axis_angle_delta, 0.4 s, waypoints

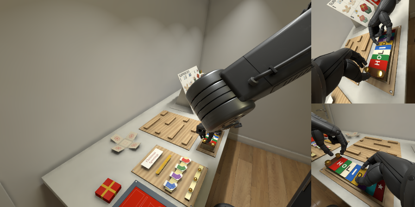R 320 -119 834, -9 64 -77, 99 16 2, 15, tips 14 20 104, 13 58 105, 5 36 62, -8 34 55, -17 33 50. L 337 -5 857, 3 -2 -100, -75 66 -3, 22, tips 13 -22 104, 20 -56 105, 5 -56 105, -8 -34 55, -18 -33 50. Base. Camera 236 597 1296, 49 -76 -42, -84 -55 2

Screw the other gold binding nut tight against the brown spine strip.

right position: -0.1 0.0 -0.5; rotation: -0.70 -0.71 -0.06 0.4; gripper: 2.0; thumb: -1.1 -0.5 0.0; index: -0.1 0.1 0.0; middle: -0.1 0.0 0.0; ring: 0.0 0.0 0.0; little: 0.0 0.0 0.0
left position: 0.1 0.0 -0.7; rotation: 0.11 -0.51 -0.85 0.1; gripper: 1.1; thumb: 0.0 -0.5 0.0; index: 0.0 0.5 0.0; middle: 0.0 0.5 0.0; ring: -0.1 0.0 0.0; little: 0.1 0.0 -0.1
base: 0.0 0.0 0.0
